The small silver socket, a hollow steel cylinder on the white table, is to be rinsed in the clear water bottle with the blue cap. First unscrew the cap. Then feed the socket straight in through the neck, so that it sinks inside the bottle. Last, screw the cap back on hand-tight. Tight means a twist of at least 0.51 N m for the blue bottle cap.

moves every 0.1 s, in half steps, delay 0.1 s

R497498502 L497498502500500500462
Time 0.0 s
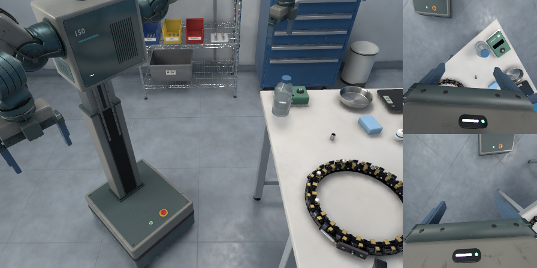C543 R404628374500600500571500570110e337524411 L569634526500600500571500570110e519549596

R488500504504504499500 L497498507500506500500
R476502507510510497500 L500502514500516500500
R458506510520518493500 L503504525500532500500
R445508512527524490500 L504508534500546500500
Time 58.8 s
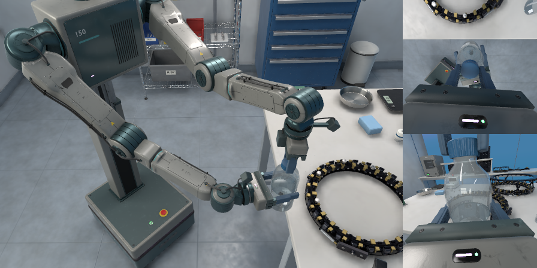C543 R563690399597501523523499403078e433674435 L556667398500600501490502401040e504633469

hold
hold
R495494503500500500500
hold
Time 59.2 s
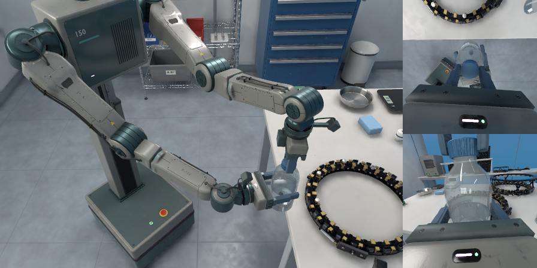C543 R563690399597501523523499403078e433674435 L556667398500600501489501401040e504633469

hold
R495494503
R495494503502498499532
hold
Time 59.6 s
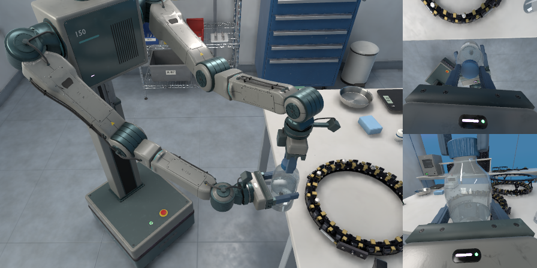C543 R563690399598501521521499402078e433674435 L556667398500600501488501401040e504633469

hold
hold
hold
hold
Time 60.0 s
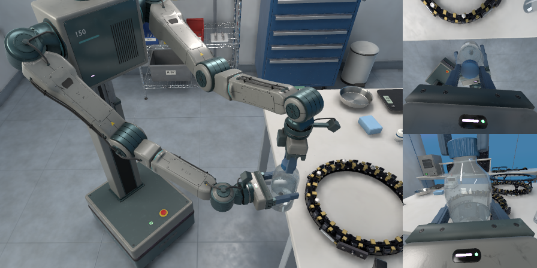C543 R563690399598501521521499402078e433674435 L556667398500600501488501401040e504633469

hold
hold
hold
R494496502500498500500
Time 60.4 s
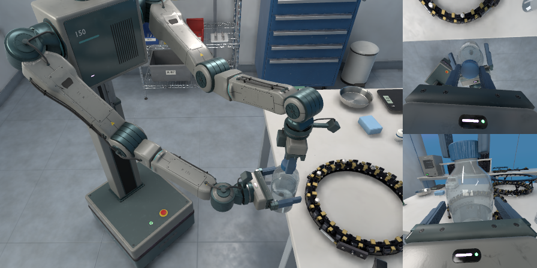C543 R563690399598501522522499402110e433674435 L556668397500600500487500401040e504634469

hold
R486494500500496500500
R473494500502494499500
R453494497 L501492512498500497500
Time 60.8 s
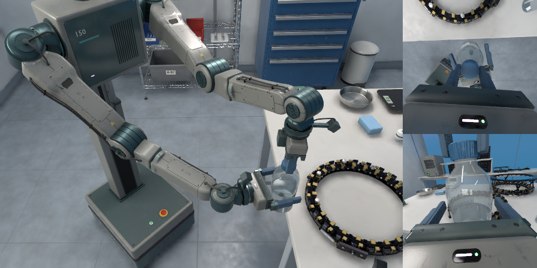C543 R563690399597501523523500403110e433674435 L556667397500600500487500401040e504634469

R437494491 L509492523494500495500
R426494486 L523492543485498489500
R425494485 L536492560477498482500
R436494489 L545492573470496475500
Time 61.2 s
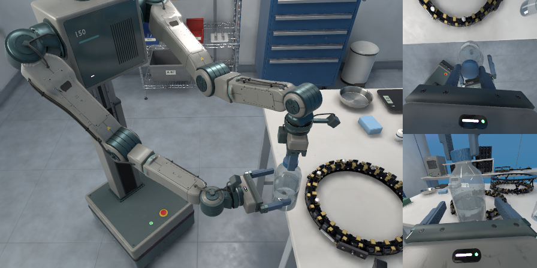C543 R554690397597500525525500403110e427680436 L559667401503600495487495401040e504639471

R451496493 L551492582467496472500
R469496495 L551492589473496473500
L553490598481496477500
R493496500 L555490608489496481500
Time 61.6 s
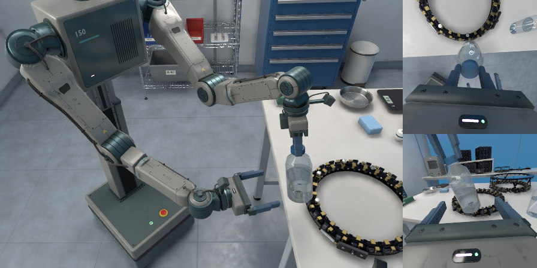C543 R546690396597500525525500403110e421686438 L567667414518596479487481403040e504658481

L559490617491494484500
L558492626494494485500
L557490631495494486500
L554490634497494485500
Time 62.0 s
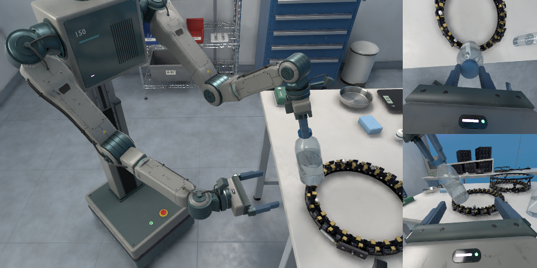C543 R546690395597500525525500403110e421686438 L577666432526593475488478403040e509667495

L552490635498492487500
L546490637501492487500
L542490637502492489500
L536490639502492489500
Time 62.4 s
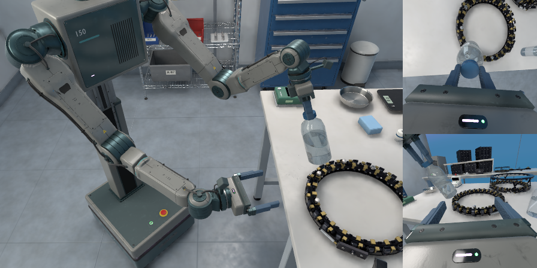C543 R546690396597500525525500403110e421686438 L585666453533591476491478403040e516673512

L530490641503492490500
L522490641506492491500
L516488643507492493500
L509490643508492494500
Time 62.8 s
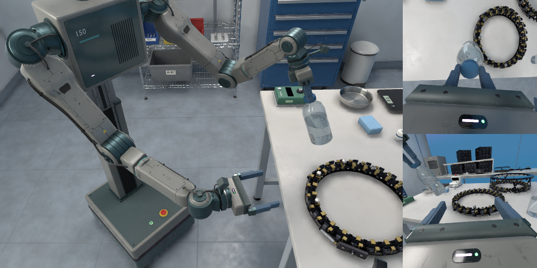C543 R546690396597500525525500403110e421686438 L591665476538590479494480402040e522675534

L505488644508492494500
L499488646508492497500
L493488645509492499500
L487488647510492503500
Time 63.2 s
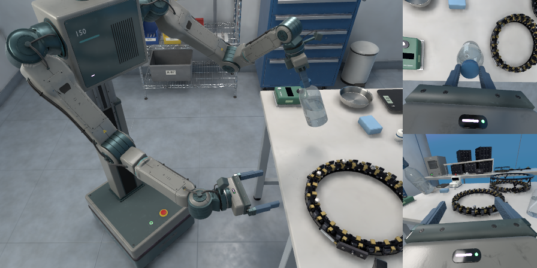C543 R546690396597500525525500403110e421686438 L592665499540590485498485401040e526672559

L481490646511492505500
L476498642511492512500
L473508637512492516500
L474524615511492526500
